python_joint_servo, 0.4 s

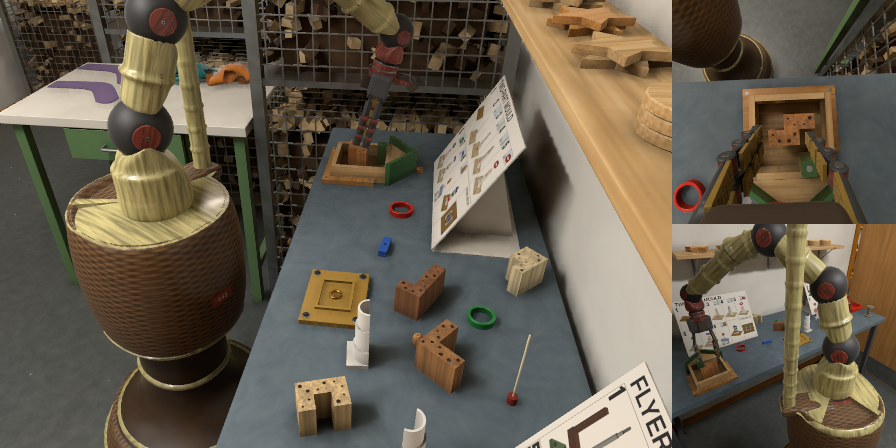R joints -63 19 27 82 10 65 -149, 251 520 112, -23 -11 -97, -45 89 0, 60. Torso joints 131. Base. Camera 947 -588 701, -48 68 -56, 82 58 -1
arm.servo_j([-1.093, 0.326, 0.469, 1.425, 0.169, 1.133, -2.608])
arm.gripper.move(0.060)
torso.move(0.131)
base.move(0.000, 0.000, 0.000)

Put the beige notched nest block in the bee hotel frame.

arm.servo_j([-1.024, 0.264, 0.491, 1.496, 0.153, 1.108, -2.540])
arm.gripper.move(0.099)
